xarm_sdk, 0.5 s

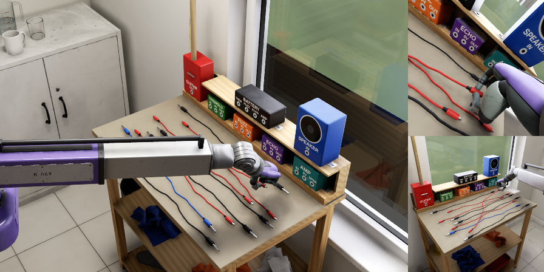R 895 -6 892, -1 3 -100, 94 35 0, 0, tips 17 38 104, 19 56 103, 7 33 71, -8 29 64, -17 31 57. Base. Camera 362 -1156 2053, 22 76 -61, 96 -28 0
arm.set_servo_cartesian([895.2, -6.4, 891.7, 179.9, -1.9, 110.7])
arm.set_gripper_position(0)
arm.move_thumb(16.5, 37.5, 104.3)
arm.move_index(19.3, 55.9, 103.2)
arm.move_middle(6.6, 32.7, 70.5)
arm.move_ring(-8.2, 28.8, 64.4)
arm.move_little(-17.4, 30.8, 56.9)
base.move(0.0, 0.0, 0.0)

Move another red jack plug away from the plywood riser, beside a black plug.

arm.set_servo_cartesian([826.7, -57.2, 975.4, 179.8, -1.8, 112.3])
arm.move_thumb(21.3, 61.9, 85.5)
arm.move_index(24.6, 35.0, 85.5)
arm.move_middle(6.5, 32.1, 71.1)
arm.move_ring(-8.6, 29.1, 63.0)
arm.move_little(-16.0, 30.9, 57.8)
base.move(0.1, 0.1, 0.0)
